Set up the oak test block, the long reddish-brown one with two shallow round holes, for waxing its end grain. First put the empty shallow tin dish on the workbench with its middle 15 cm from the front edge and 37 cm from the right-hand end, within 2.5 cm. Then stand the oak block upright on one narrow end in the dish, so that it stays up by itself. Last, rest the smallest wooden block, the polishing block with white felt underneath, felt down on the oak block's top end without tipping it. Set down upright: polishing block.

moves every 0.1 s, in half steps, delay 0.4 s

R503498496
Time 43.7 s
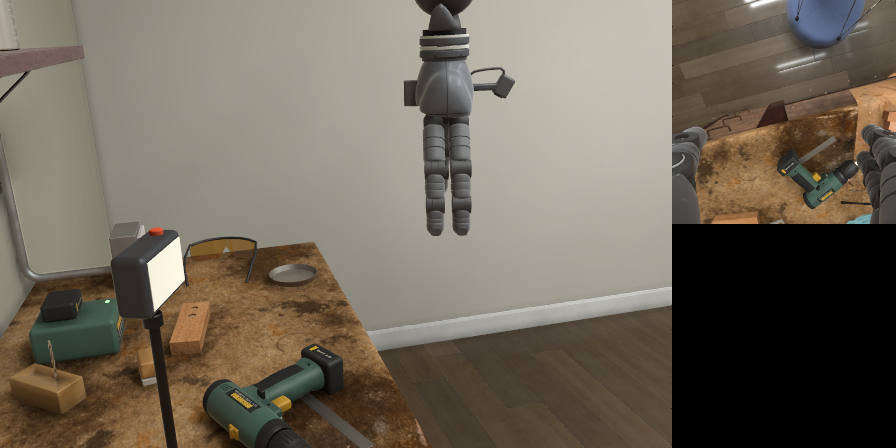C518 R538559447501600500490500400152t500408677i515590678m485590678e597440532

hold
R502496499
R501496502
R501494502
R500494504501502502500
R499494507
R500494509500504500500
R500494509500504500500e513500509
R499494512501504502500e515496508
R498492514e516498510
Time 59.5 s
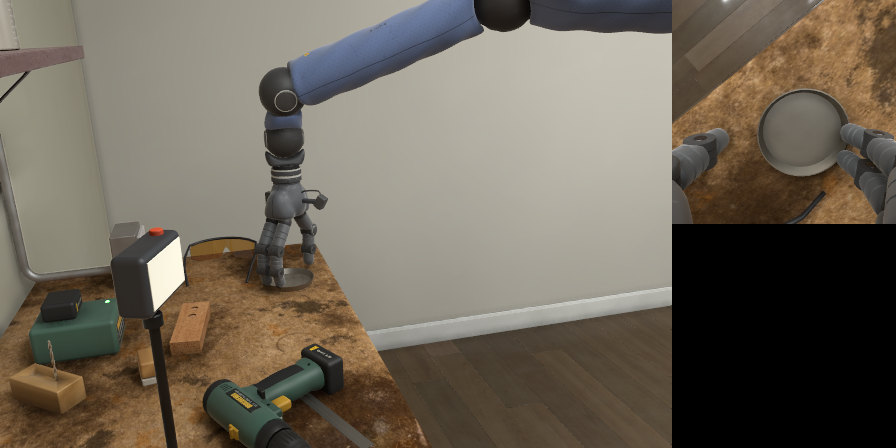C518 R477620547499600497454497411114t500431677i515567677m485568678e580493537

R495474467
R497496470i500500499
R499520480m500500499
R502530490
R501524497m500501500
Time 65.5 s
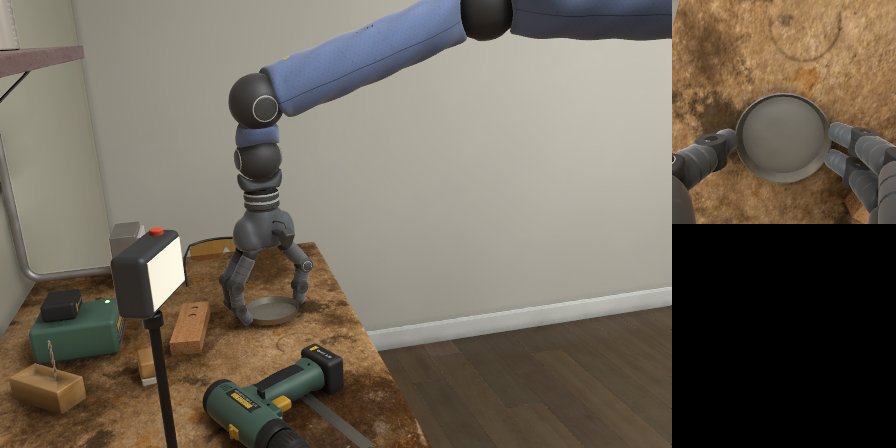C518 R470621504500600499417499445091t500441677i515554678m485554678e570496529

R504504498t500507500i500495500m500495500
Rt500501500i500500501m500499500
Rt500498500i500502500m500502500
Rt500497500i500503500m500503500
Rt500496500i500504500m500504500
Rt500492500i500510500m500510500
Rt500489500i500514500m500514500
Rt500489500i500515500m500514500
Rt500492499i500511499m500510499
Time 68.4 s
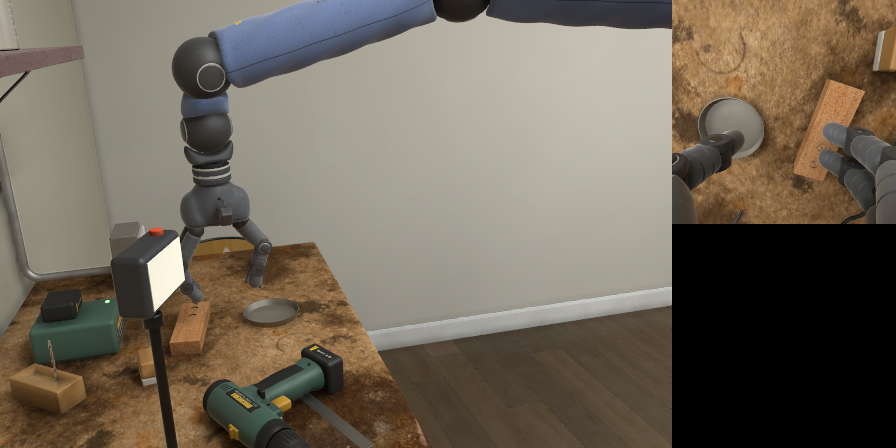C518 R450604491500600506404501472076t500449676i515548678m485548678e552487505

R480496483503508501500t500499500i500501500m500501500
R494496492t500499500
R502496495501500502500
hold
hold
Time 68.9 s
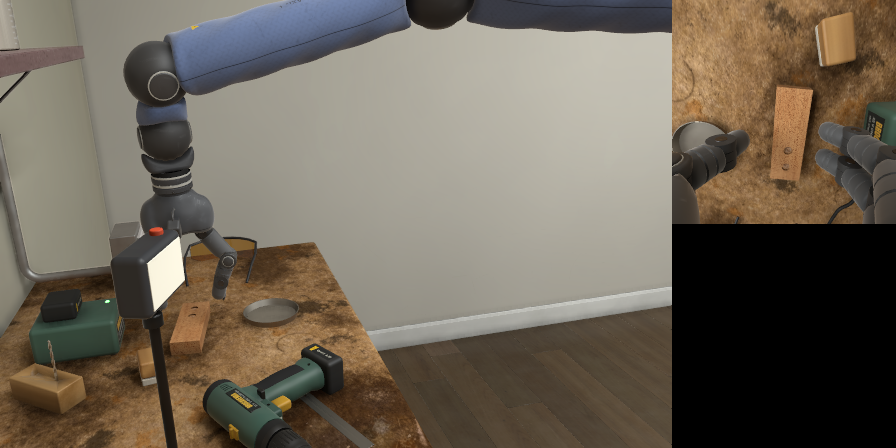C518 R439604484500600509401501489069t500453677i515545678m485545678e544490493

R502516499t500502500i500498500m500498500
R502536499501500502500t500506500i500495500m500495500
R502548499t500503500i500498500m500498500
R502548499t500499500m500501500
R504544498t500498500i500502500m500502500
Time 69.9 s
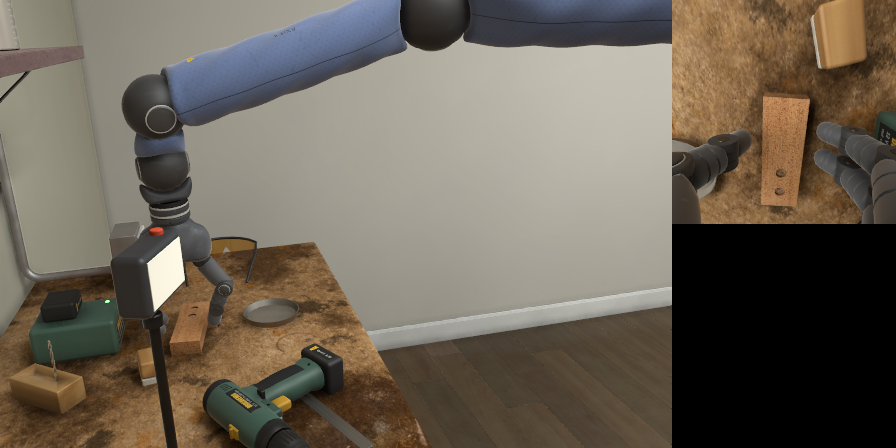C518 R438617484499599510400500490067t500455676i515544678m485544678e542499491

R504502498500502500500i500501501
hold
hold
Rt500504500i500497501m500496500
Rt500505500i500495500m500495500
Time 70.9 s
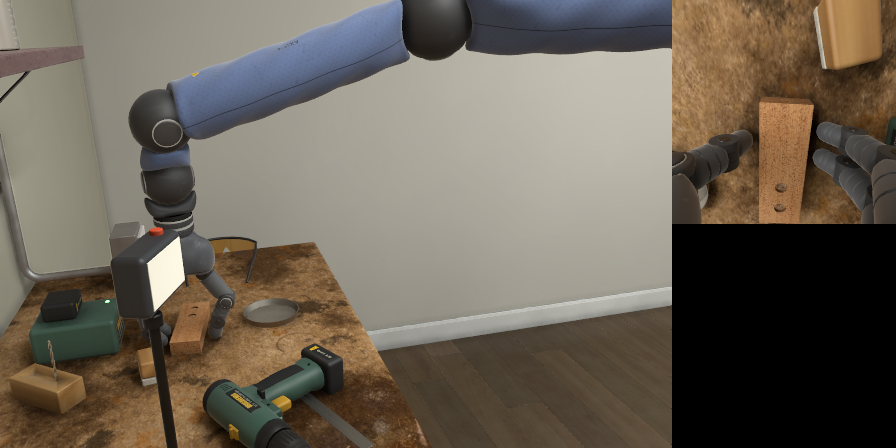C518 R438621483498600509400499491061t500458677i515542678m485541678e543501492

Rt500505500m500495500
Rt500505500m500495500
Rt500501500m500499500
Rt500511497i500491499m500492498
Rt500523493i500482497m500483495
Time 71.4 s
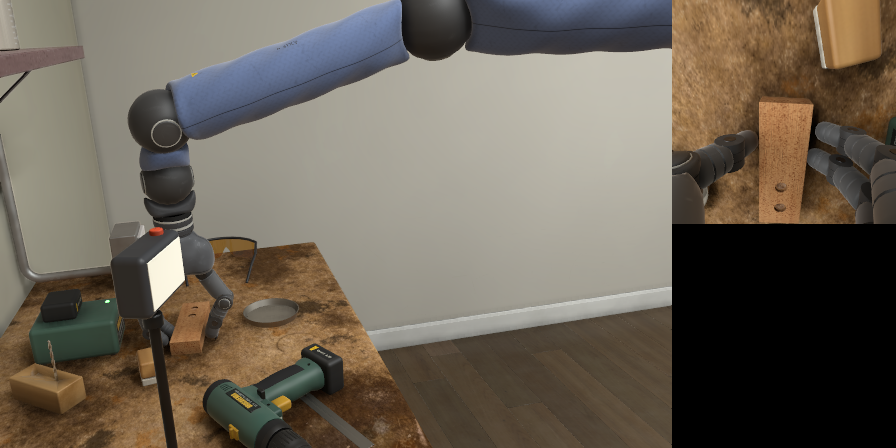C518 R438621484498600509400499491053t500462677i515541678m485534678e543501492

Rt500531488i500474494m500475492
Rt500527489i500481495m500473491
Rt500529489i500481495m500470490
hold
hold
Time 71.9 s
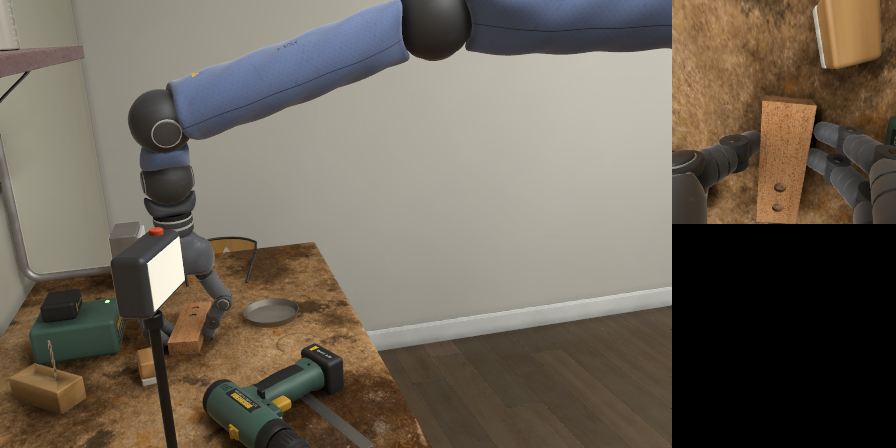C518 R438621484498600509400499491043t500469676i515535677m485533678e543501492

R506476499496500500500e500492500
R508448503490504503500e512476525
R512420505481508507500e530468548
R518410509475510508500
R527422514470510508500
R527436518467512510500
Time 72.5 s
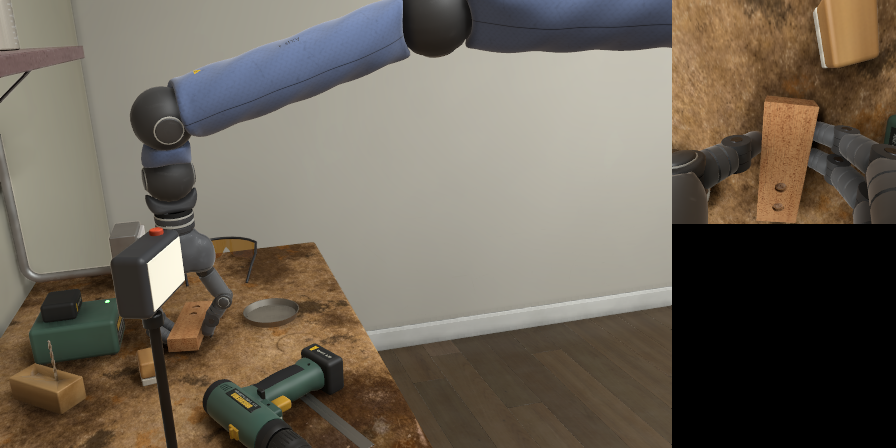C518 R438616484497600506400497493042t500470675i515534677m485533678e545497496

R529462519465512510500
R532474520466512512500
R534480519466512512500
R534480519463512511500
R532482520463512511500e575540566
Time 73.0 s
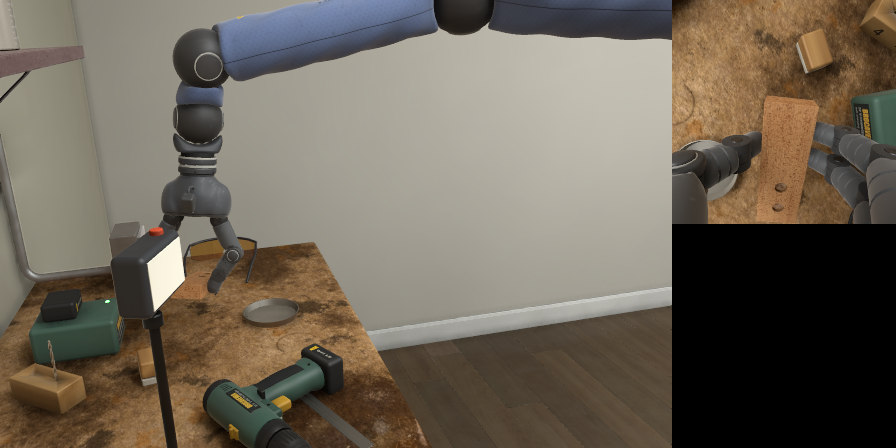C518 R444599488487597480401488505042t500470675i515534677m485533678e562494520

R532482520466514512500
R534482519466514512500
R536486518466512512500
R534486519464512513500
R532486520464512513500
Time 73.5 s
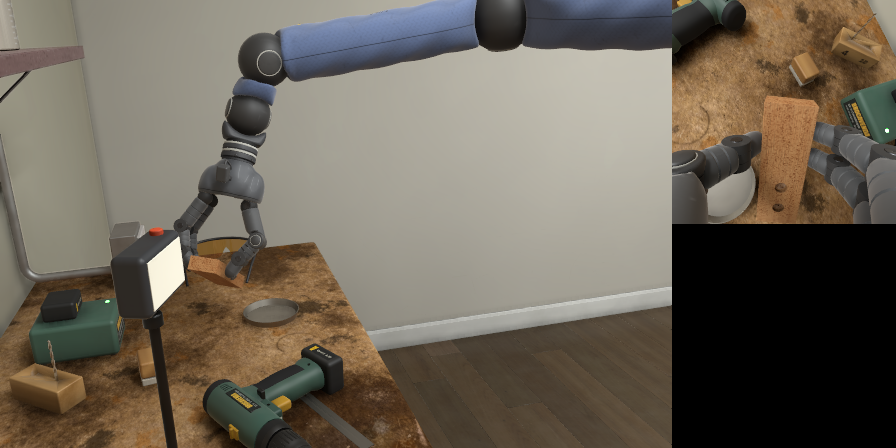C518 R452594493473585454404482522042t500470675i515535677m485533678e584502541

R532488520466512512500
R532490515466512512500
R532496515464514513500
R532498515464514513500
R530500516464512513500e562544517
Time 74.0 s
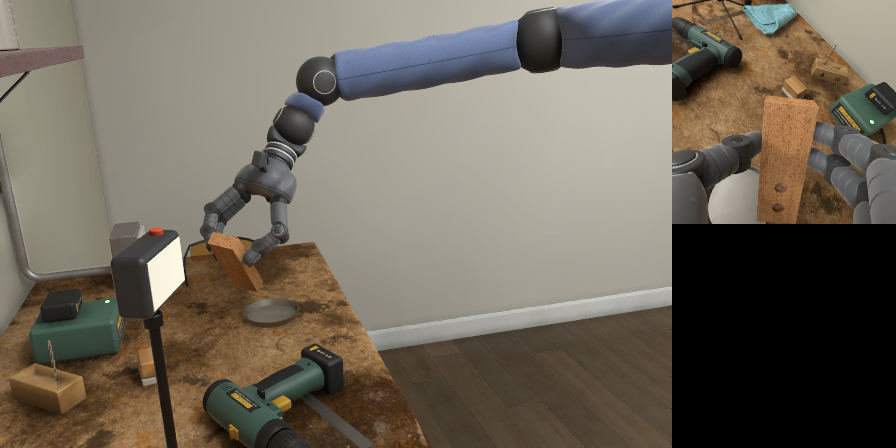C518 R460591498459564435410481538042t500470675i515534677m485533678e607515554

R528502515466512512500
R528504515467512514500
R528506511469512513500
R525508510472510511500
R520508508476508510500
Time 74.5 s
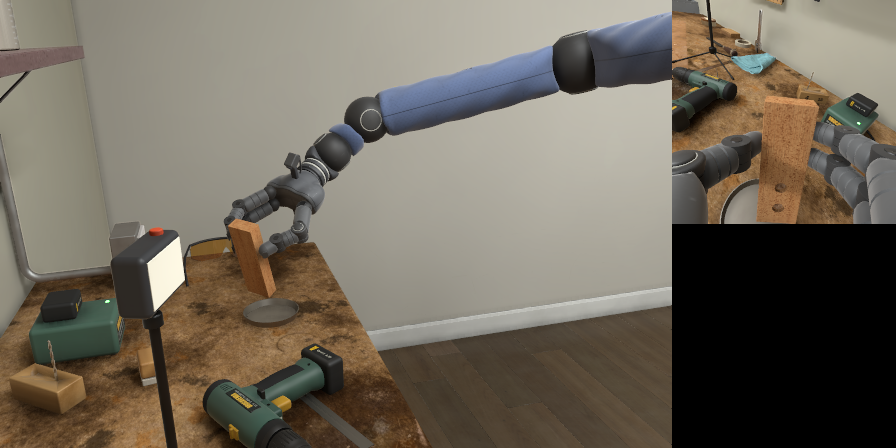C518 R467590503445537425417487554042t500470675i515535677m485533678e626526560

R513506505481508507500
R511504504485506505500
hold
hold
hold
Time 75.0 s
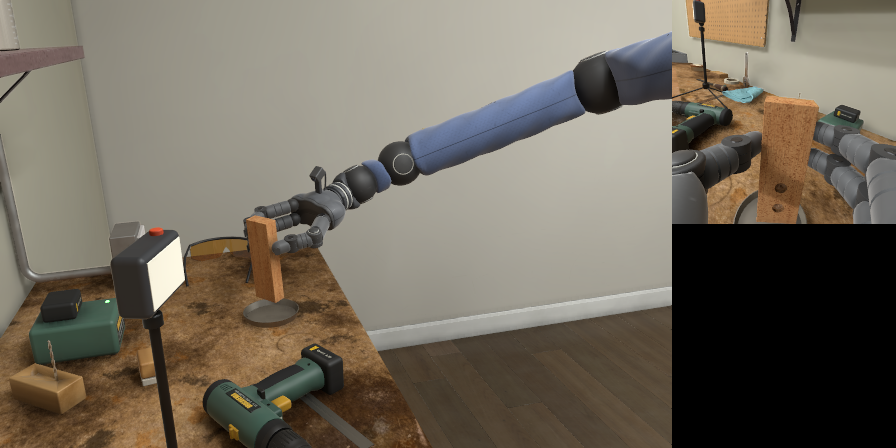C518 R472592506437516424423493563042t500470675i515535677m485533678e635535561

R503496496
R503498496
R502510495
R501522493
R502526495t500528490i500481496m500469489
R501524497
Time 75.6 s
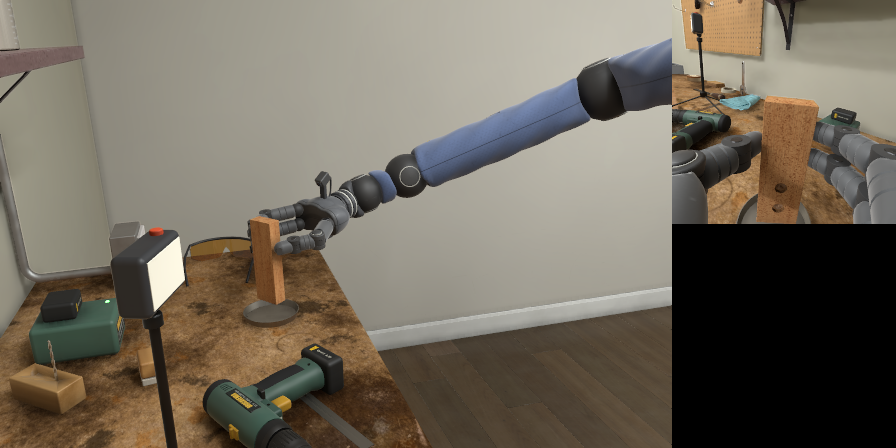C518 R473593506435511425424495565042t500470675i515534677m485533678e637538561

R501520497
R503514496
hold
hold
hold
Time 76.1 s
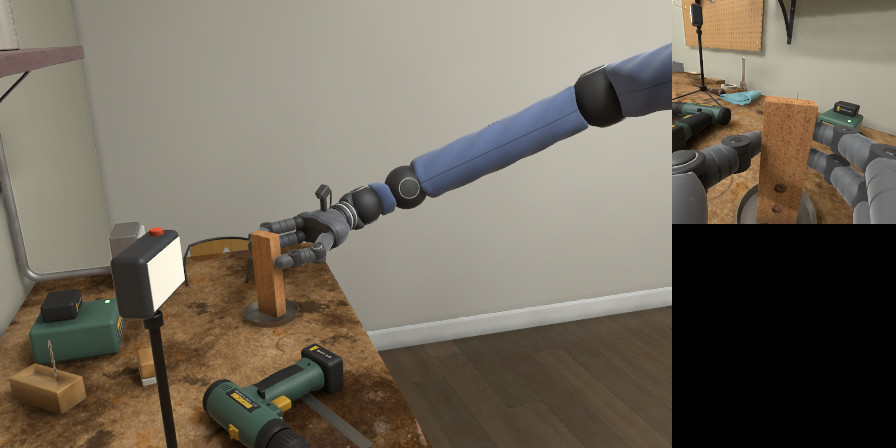C518 R472599505435510424424495565042t500469676i515534677m485532678e636541560

R501504497t500522493i500486497m500477493
Rt500508498i500495499m500492498
Rt500499500i500501500m500501500
Rt500498500i500502500m500502500
Rt500497500i500503500m500503500
Rt500497500i500504500m500504500
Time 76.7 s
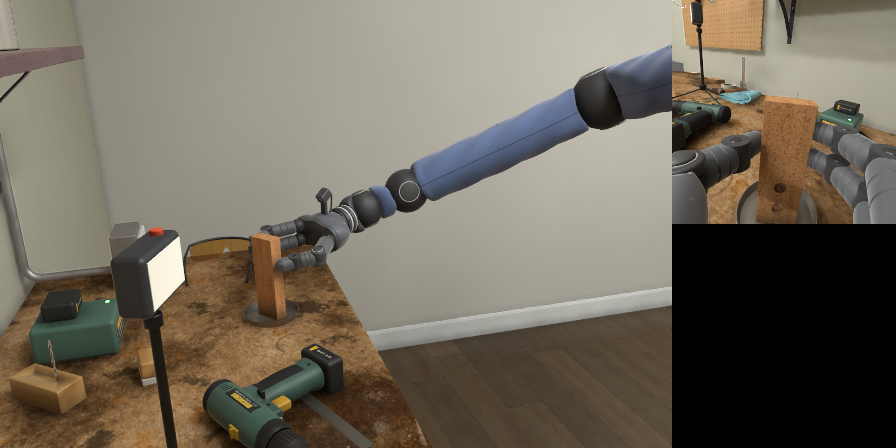C518 R473600506435510424424495565042t500468676i515534677m485532678e636542559

R503494496t500486500i500512500m500512500
Ri500509501
hold
hold
Rt500499501
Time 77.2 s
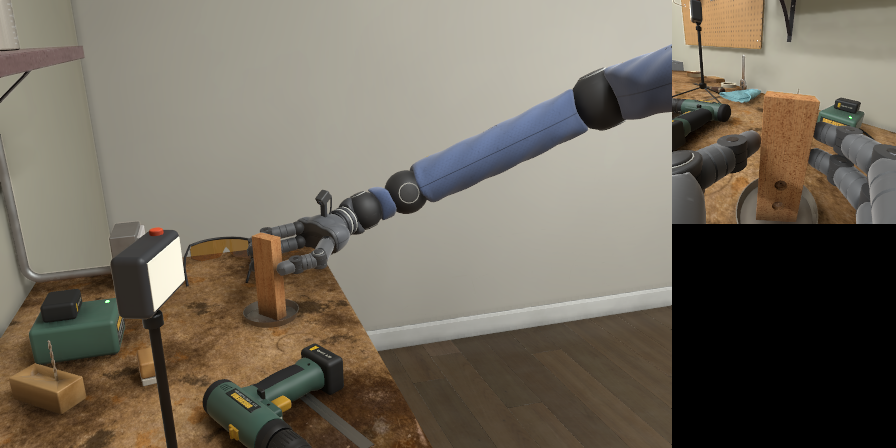C518 R472601505435511425424495565055t500462676i515540677m485539678e636542559

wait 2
R511476508
R520452517503498501500e515470513
R520432519513494498500
R512422512521488497500
R504422505527484496500
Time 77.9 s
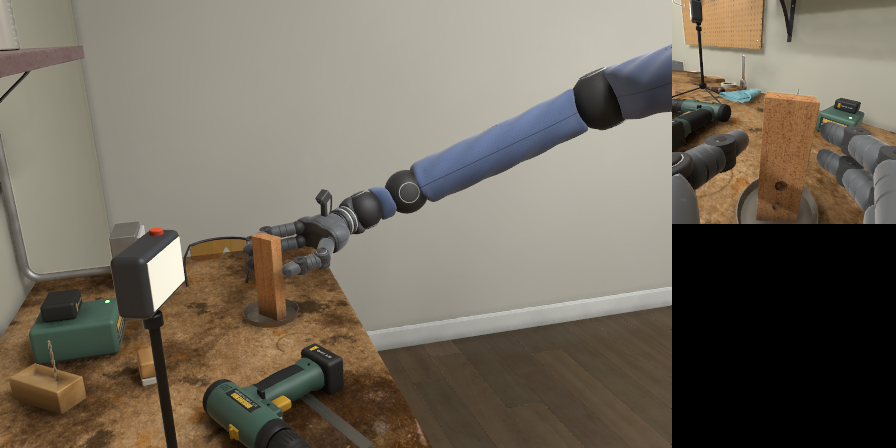C518 R473601505435511425424495565072t500452677i515547678m485546678e637541560

R497428495530482494500t500504500i500496500m500496500e470460502
R488440486532482493500t500505500i500495500m500495500e454474493
R481452476532482493500t500505500i500495500m500495500e436478487
R473466467532480493500t500505500i500495500m500495500e416476479
R466476459534480492500t500505499i500497499e404472471
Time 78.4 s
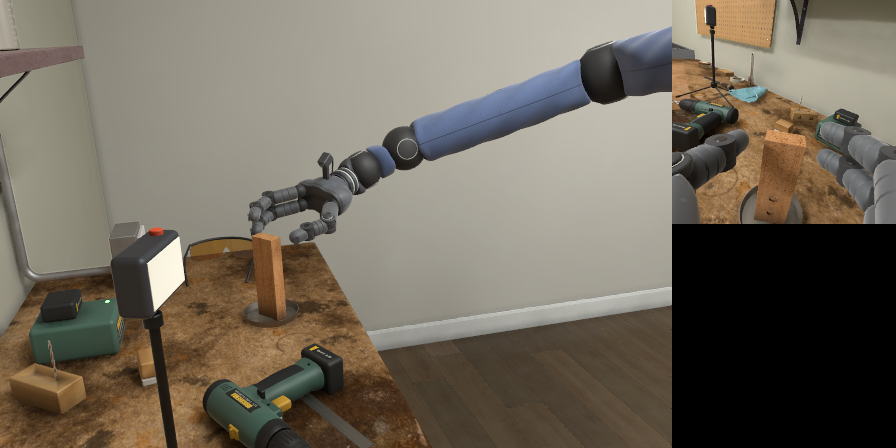C518 R476583509442524422418487556072t500452677i515547678m485546678e637527563

R461486448534482492500t500514497i500490498m500490498
R457492443534482492500t500505499i500496499m500497499
R453498441534482492500t500497500i500501500m500501500
R454498442534482492500t500493501
R454502442532482493500t500495501i500503501
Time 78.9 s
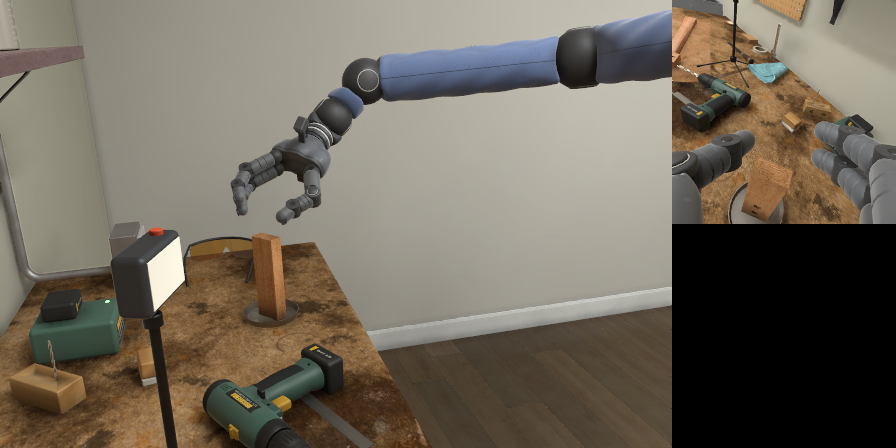C518 R469575502457549424410478537057t500460676i515539678m485540678e617520558

R455506444533482495500
R458512445535482494500
R458514445535482494500e394454420
R458520445532482493500e395454413
R460526446532484493500e401460408
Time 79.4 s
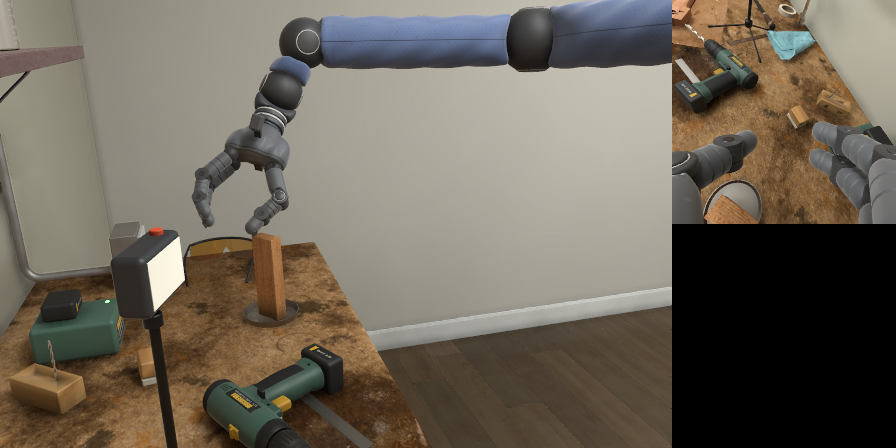C518 R457576488473572436404476514056t500460676i515539678m485538678e589509544

R460530446533484495500e408454403
R463534447533482495500e408452394
R465538451535482494500e410462384
R465540451533484495500e416464379
R466546454533484495500e423478375
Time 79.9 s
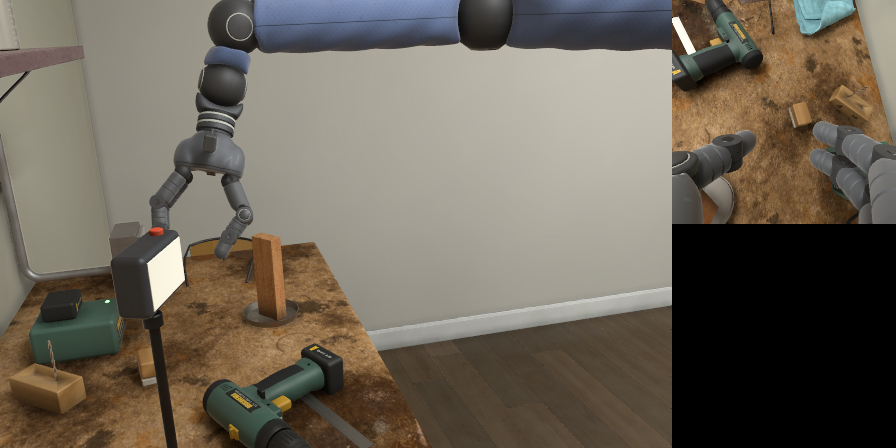C518 R445583475487589457402481490057t500460676i515539678m485539678e564496522

R468538458530484497500e431492378
R474538461525486497500
R480534468523488498500
R484526472519492497500
R489518478515494499500
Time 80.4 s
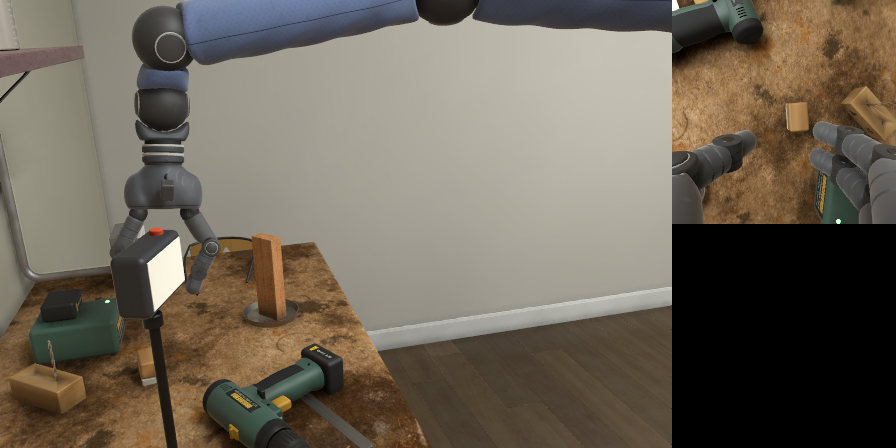C518 R435594463497599483405492470057t500460677i515539678m485539678e544487492

R494508487
hold
R504498498
hold
hold
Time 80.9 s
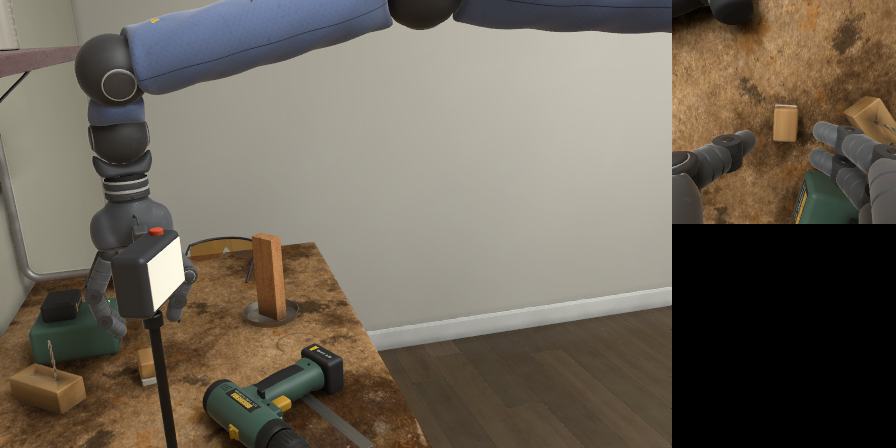C518 R430602457500600500408500461057t500460677i515539678m485539678e536489475

R503498496
hold
R504498498
hold
hold
hold
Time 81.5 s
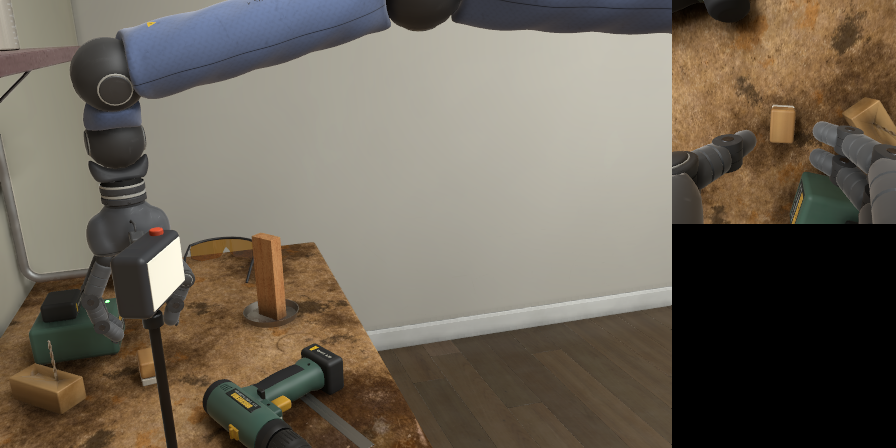C518 R429602457500600500408500461057t500460677i515539678m485539678e536489475

R504516498t500502500i500498500m500499500
R504536500499500498500t500508499i500494499m500495499
R504548500t500504500i500497500m500497500
R502548499t500499500i500500501m500500501
R504544498i500502501
R505536497i500501500m500501500
R503526496
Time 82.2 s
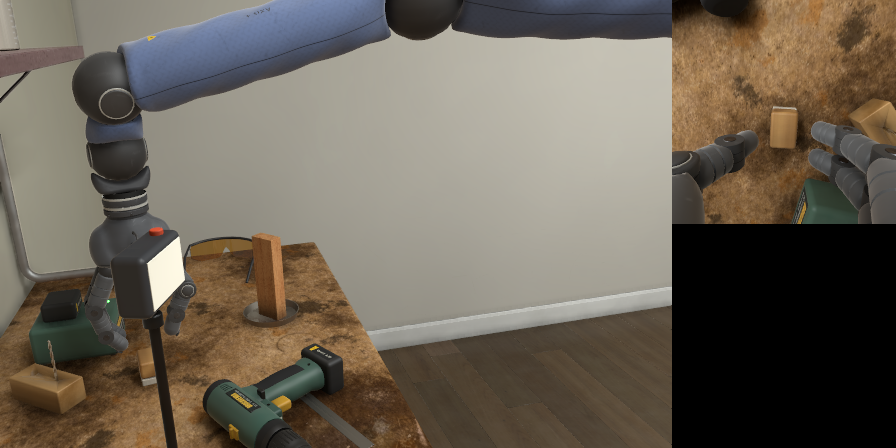C518 R430609457501600499408501461048t500465676i515535678m485536677e535494473

R504520498
R504510498
hold
hold
hold
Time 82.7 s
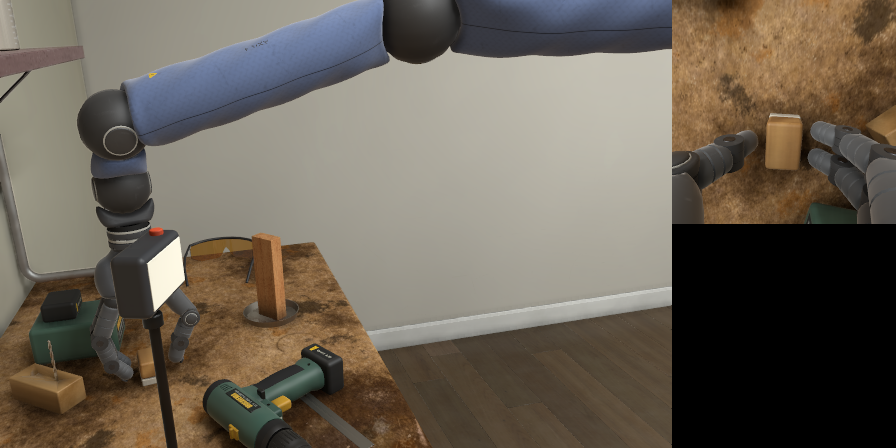C518 R430619457501600499408501461053t500462676i515537678m485537678e534501472

hold
hold
R504494498
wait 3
Rt500504500i500495500m500495500
hold
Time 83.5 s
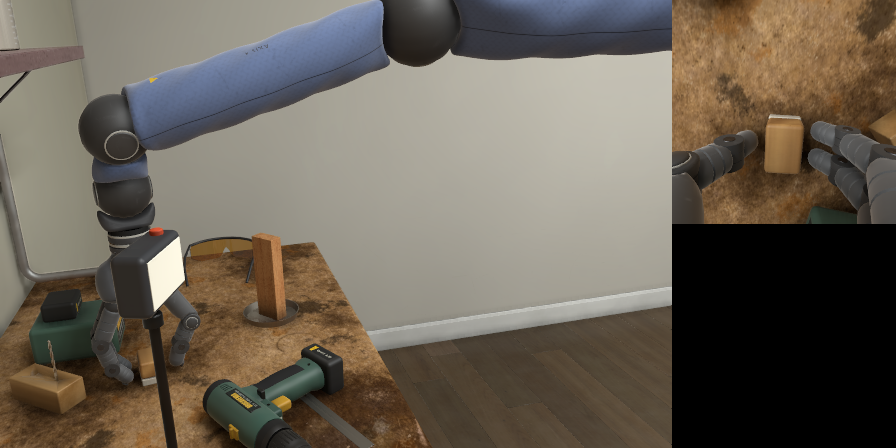C518 R430619457501600500408500461053t500462676i515537678m485537678e535501472

Rt500504500i500495500
Rt500504500i500495500m500496500
Rt500504500i500495500m500496500
Rt500504500i500495500m500496500
Rt500504500i500495500m500496500
Rt500504500i500495500m500496500
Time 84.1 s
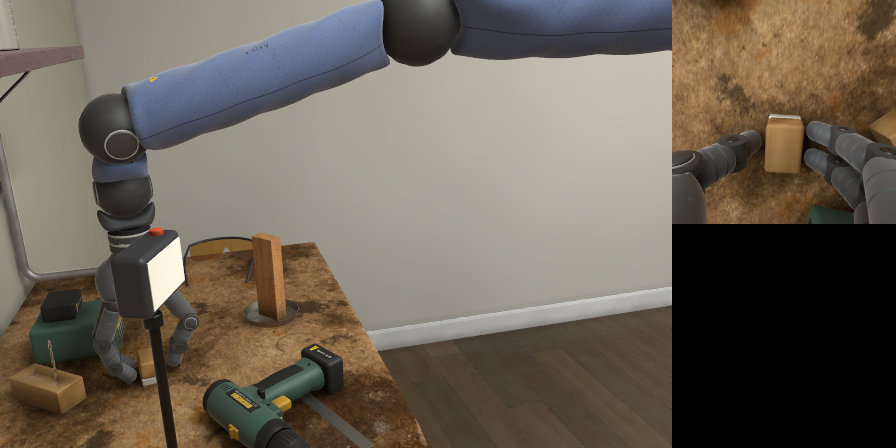C518 R430619457501600500408500461044t500466676i515532678m485532678e534501472

Rt500504500i500495500m500496500
Rt500499500i500500499m500496500
Rt500503499i500497499m500498499
Rt500511496i500491497m500493497
Rt500519494i500486496m500488496
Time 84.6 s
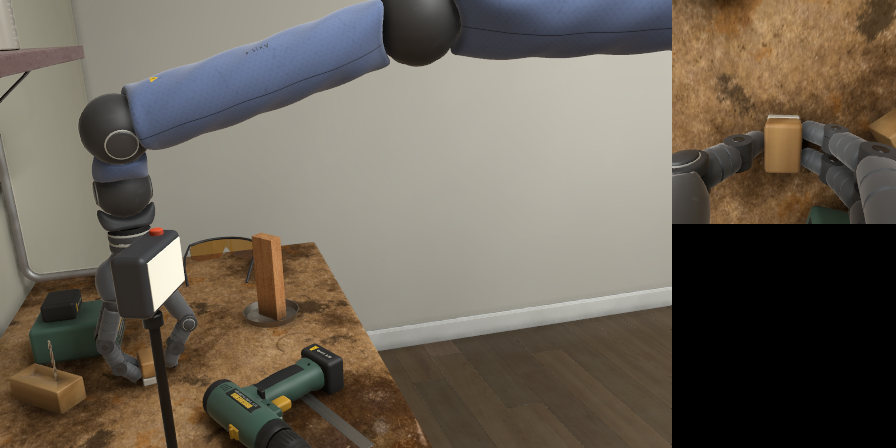C518 R430619457501600500408500461033t500471676i515525678m485527678e535501472

Rt500520493i500485495m500487496
hold
Rm500487496
hold
hold
R504472498e494490487
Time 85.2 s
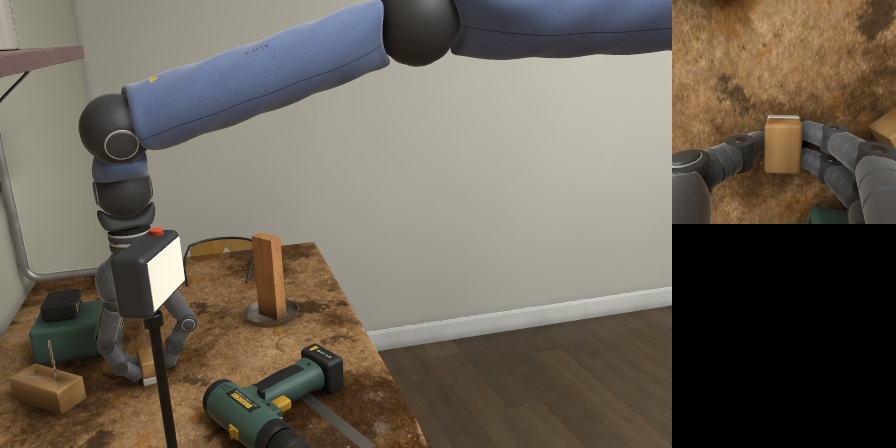C518 R430619457501600500408500461029t500473676i515524678m485525677e535501472

R506444499
R512418507500496500500
R521410516500492500500
R535410534500488500500
R546416549499484498500e530442552
R551420555499480498500
R552422557499478498500
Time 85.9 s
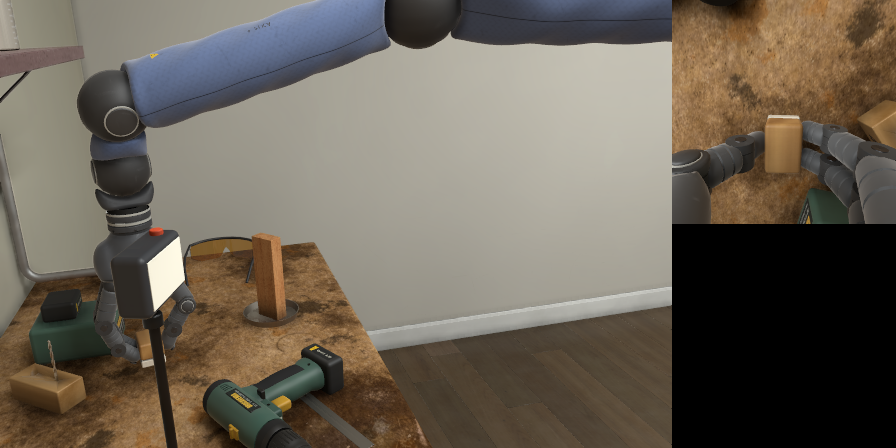C518 R431607459500600500409500459029t500473676i515524678m485525677e537490478

R555426558499478498500
R557430561502478499500
R561442566502478499500
R566456570499480498500e551470559
R567474572499482498500
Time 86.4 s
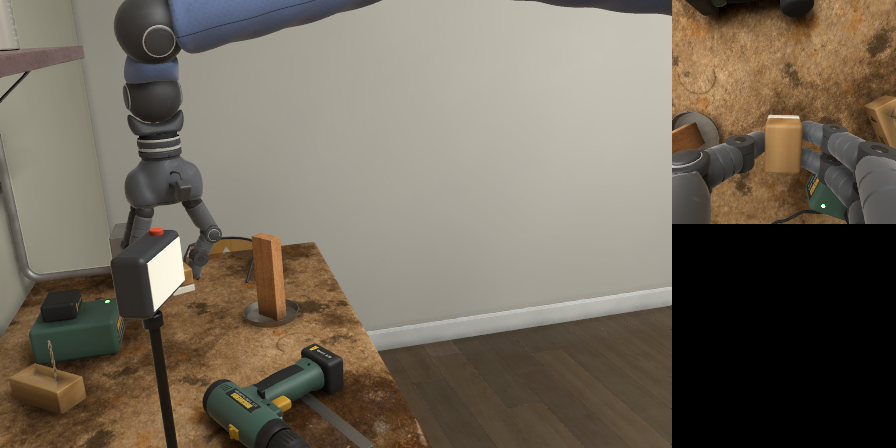C518 R442587471500600499416500446029t500473676i515524678m485525677e547476494

R564486571499484498500
R557498561501486497500
R550504551502488499500
R539504539500492500500
R529500528499494498500
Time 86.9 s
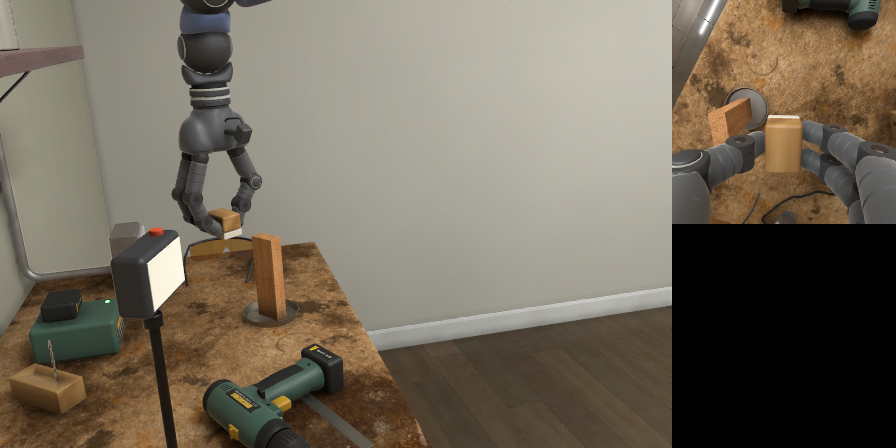C518 R460574492500600499429499429029t500473676i515524678m485525677e567465517

R516498514e504500505
hold
R503496496
hold
R504498498
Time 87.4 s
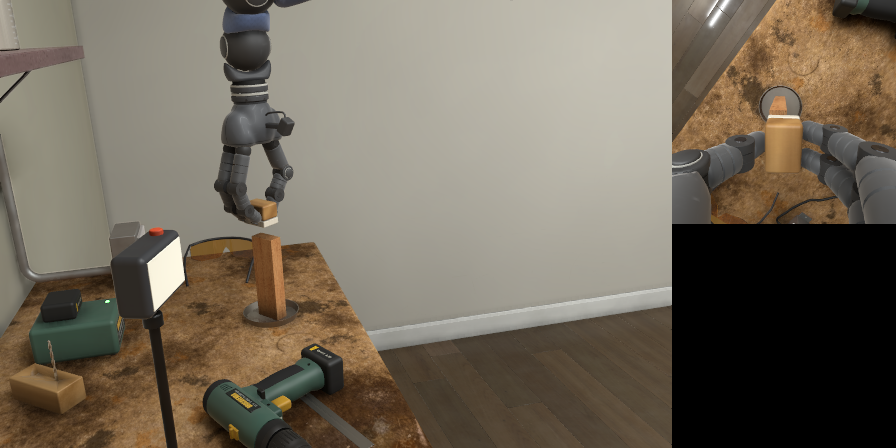C518 R470575504501600499436500423029t500473676i515524678m485525677e575465526

R504508498
R503520496
R503522496502502499500
R503518496
R503514496
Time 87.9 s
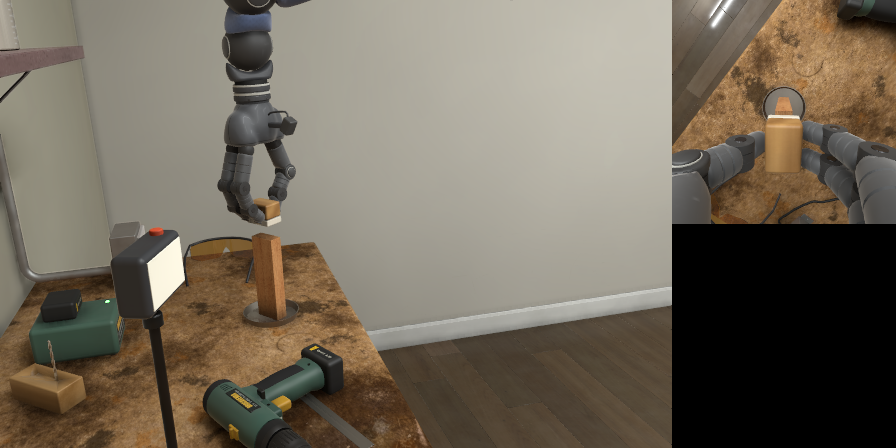C518 R470575504501600499436500423029t500473676i515524678m485525677e575465526

R503510496
R503504496
hold
hold
Rt500509497i500492498m500493498
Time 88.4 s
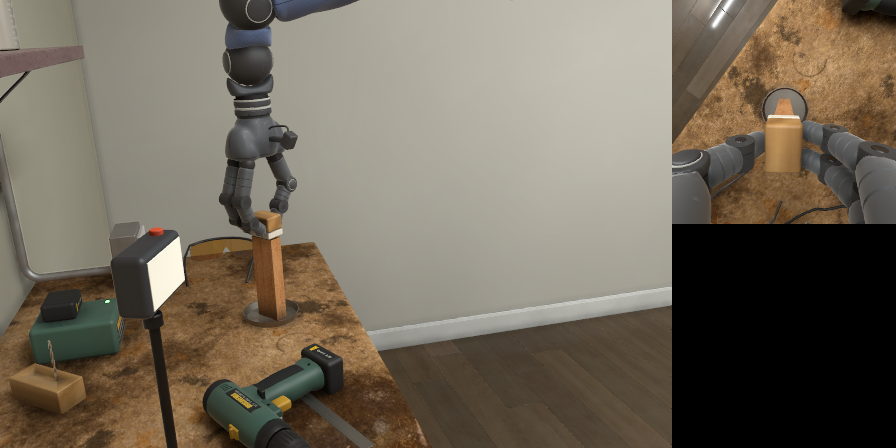C518 R471582504501600500435501424029t500473676i515524678m485525677e574468526

Rt500500501i500499500m500499500
Rt500499500i500501500m500501500
R504500498t500498500i500503500m500503500
Rt500497499i500504500m500504500
Rt500492500i500510500m500509500
Rt500488500i500514500m500512500
Rt500491500i500511500
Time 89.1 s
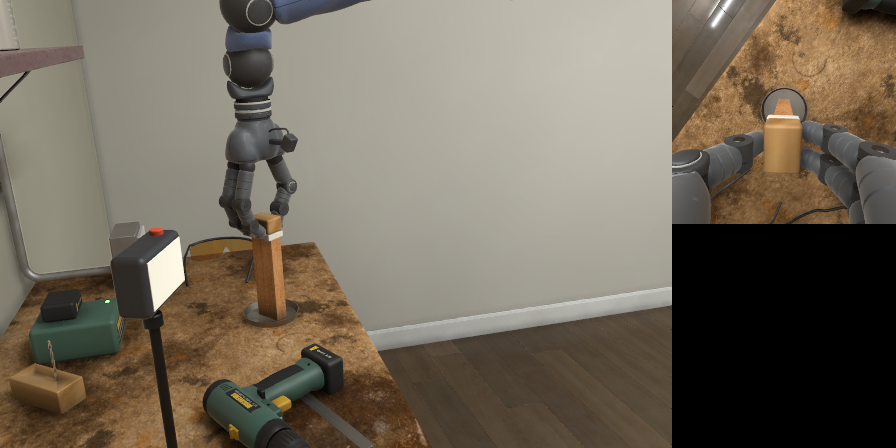C518 R470582504501600500435501424033t500471677i515525678m485526677e573468526

Rt500495500
hold
Ri500501500m500501500
hold
hold
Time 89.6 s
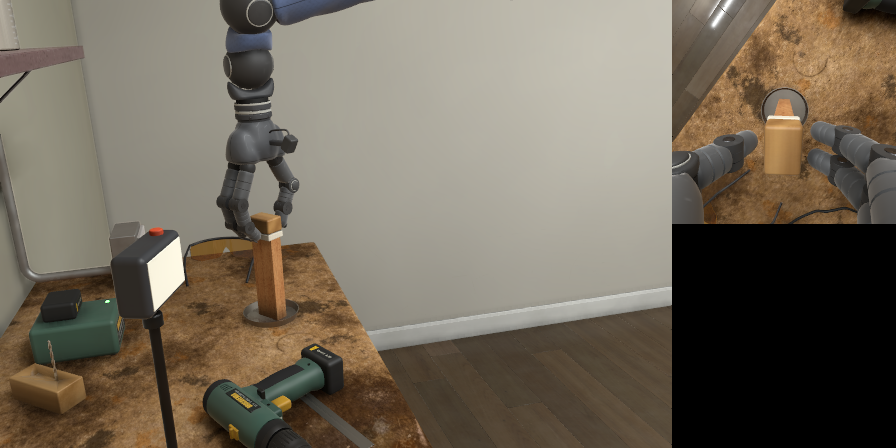C518 R471582504501600500435501424057t500459676i515539678m485539677e574468526

R503472496
R503448496
R508428494e505470493
R514420493e513460494
R520424490e515448490
R523436489e513452489
R522450489e510468493
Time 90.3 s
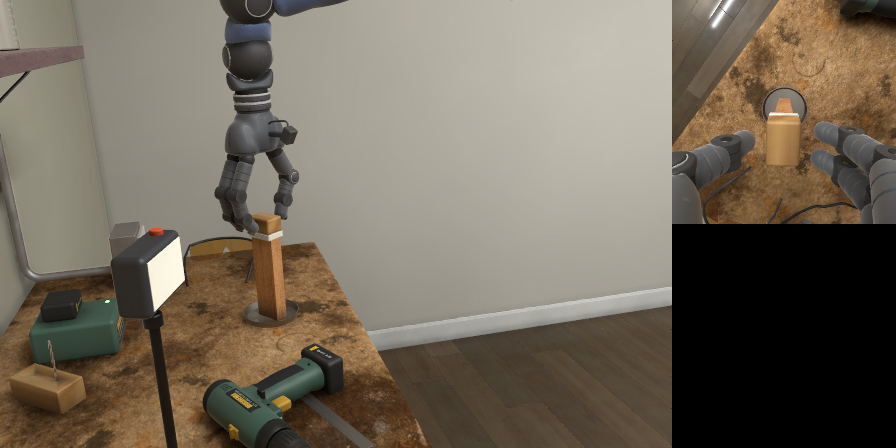C518 R471576504501600500435501424059t500459676i515540678m485540677e575464526

R518462491
R511478495
hold
hold
hold
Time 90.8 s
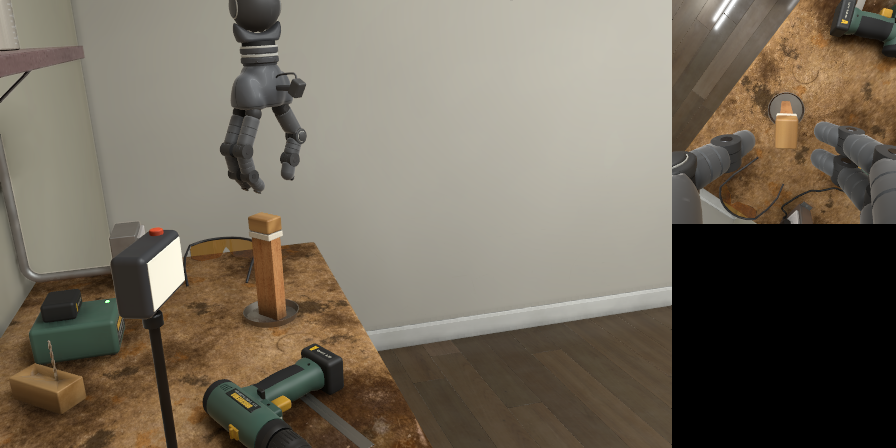C518 R476559502501600500435501424059t500459676i515540678m485540677e581452526

hold
hold
hold
hold
hold
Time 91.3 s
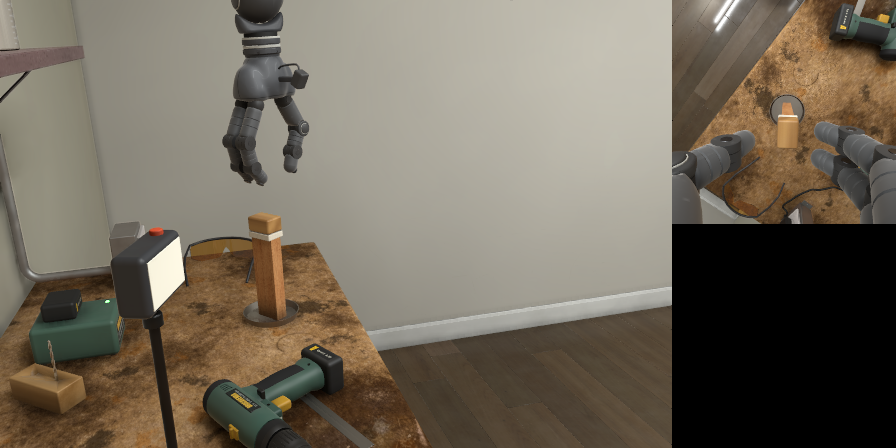C518 R476557502501600500435501424059t500459676i515540678m485540677e581452526

hold
hold
hold
hold
hold
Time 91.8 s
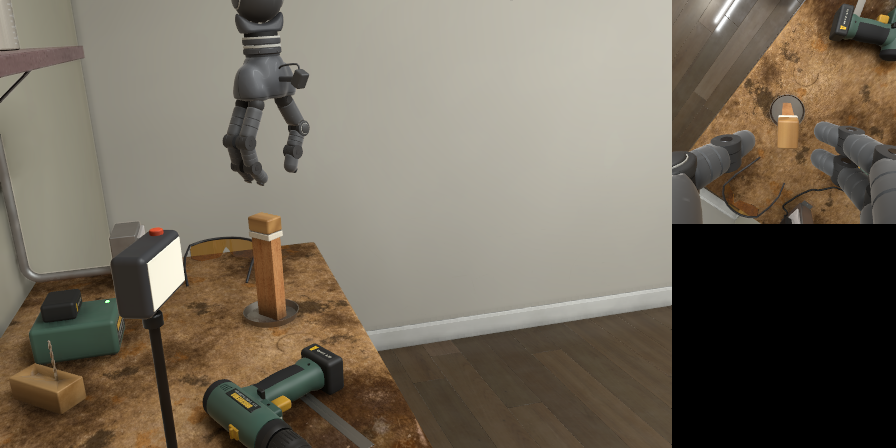C518 R476557502501600500435501424059t500459676i515540678m485540677e581452526

hold
hold
hold
hold
hold
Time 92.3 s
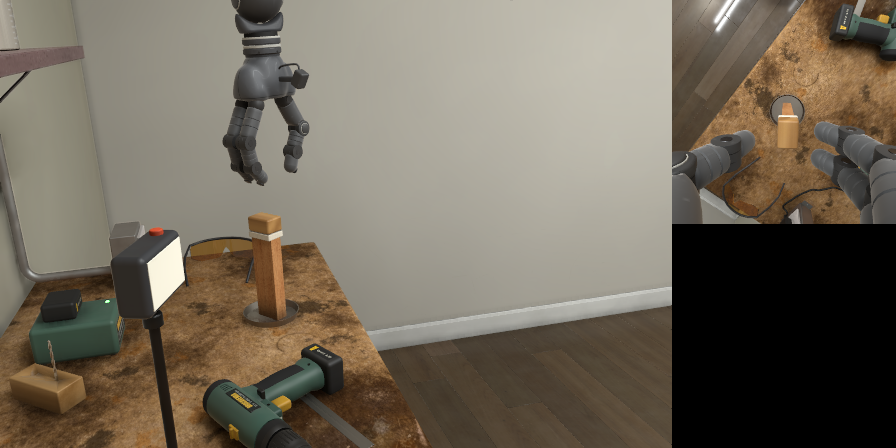C518 R476557502501600500435501424059t500459676i515540678m485540677e581452526

done
